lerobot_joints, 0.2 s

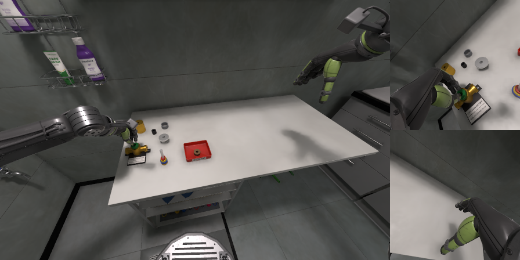R joints 101 66 -59 99 -99 98 -151, 474 -364 307, 0 0 -100, 100 0 0, 96, tips 15 -12 123, 21 106 124, 4 106 125, -13 107 122, -28 104 102. L joints 89 66 -89 122 58 -70 60, 473 255 83, 0 0 -100, -100 1 0, 4, tips 15 -38 124, 24 -57 126, 6 -56 125, -9 -40 63, -22 -39 57. Torso joints 305. Camera 104 -2 494, 72 -1 -69, -2 -100 0
{"right_j1.pos": 100.5, "right_j2.pos": 66.1, "right_j3.pos": -59.2, "right_j4.pos": 98.5, "right_j5.pos": -99.4, "right_j6.pos": 97.8, "right_j7.pos": -151.0, "right_grip.pos": 100, "right_thumb_x.pos": 14.9, "right_thumb_y.pos": -12.0, "right_thumb_z.pos": 123.1, "right_index_x.pos": 21.1, "right_index_y.pos": 105.6, "right_index_z.pos": 124.2, "right_middle_x.pos": 4.0, "right_middle_y.pos": 106.3, "right_middle_z.pos": 125.3, "right_ring_x.pos": -12.5, "right_ring_y.pos": 106.7, "right_ring_z.pos": 121.6, "right_little_x.pos": -28.1, "right_little_y.pos": 104.4, "right_little_z.pos": 102.2, "left_j1.pos": 89.2, "left_j2.pos": 66.3, "left_j3.pos": -89.1, "left_j4.pos": 121.9, "left_j5.pos": 58.0, "left_j6.pos": -69.8, "left_j7.pos": 60.4, "left_grip.pos": 4, "left_thumb_x.pos": 15.1, "left_thumb_y.pos": -38.1, "left_thumb_z.pos": 124.2, "left_index_x.pos": 23.9, "left_index_y.pos": -57.3, "left_index_z.pos": 125.6, "left_middle_x.pos": 5.8, "left_middle_y.pos": -56.3, "left_middle_z.pos": 125.0, "left_ring_x.pos": -9.5, "left_ring_y.pos": -40.1, "left_ring_z.pos": 62.7, "left_little_x.pos": -21.5, "left_little_y.pos": -39.4, "left_little_z.pos": 56.8, "t1.pos": 305.1}

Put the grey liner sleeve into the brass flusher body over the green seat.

{"right_j1.pos": 100.5, "right_j2.pos": 66.1, "right_j3.pos": -59.2, "right_j4.pos": 98.5, "right_j5.pos": -99.4, "right_j6.pos": 97.7, "right_j7.pos": -151.0, "right_grip.pos": 100, "right_thumb_x.pos": 14.9, "right_thumb_y.pos": -12.0, "right_thumb_z.pos": 123.1, "right_index_x.pos": 21.1, "right_index_y.pos": 105.6, "right_index_z.pos": 124.3, "right_middle_x.pos": 3.9, "right_middle_y.pos": 106.3, "right_middle_z.pos": 125.3, "right_ring_x.pos": -12.6, "right_ring_y.pos": 106.7, "right_ring_z.pos": 121.6, "right_little_x.pos": -28.2, "right_little_y.pos": 104.3, "right_little_z.pos": 102.2, "left_j1.pos": 89.1, "left_j2.pos": 65.9, "left_j3.pos": -89.1, "left_j4.pos": 121.5, "left_j5.pos": 58.0, "left_j6.pos": -69.8, "left_j7.pos": 60.5, "left_grip.pos": 11, "left_thumb_x.pos": 15.1, "left_thumb_y.pos": -30.3, "left_thumb_z.pos": 124.1, "left_index_x.pos": 24.0, "left_index_y.pos": -63.3, "left_index_z.pos": 125.7, "left_middle_x.pos": 6.3, "left_middle_y.pos": -63.6, "left_middle_z.pos": 125.0, "left_ring_x.pos": -9.5, "left_ring_y.pos": -40.1, "left_ring_z.pos": 64.5, "left_little_x.pos": -21.5, "left_little_y.pos": -39.4, "left_little_z.pos": 58.6, "t1.pos": 305.2}
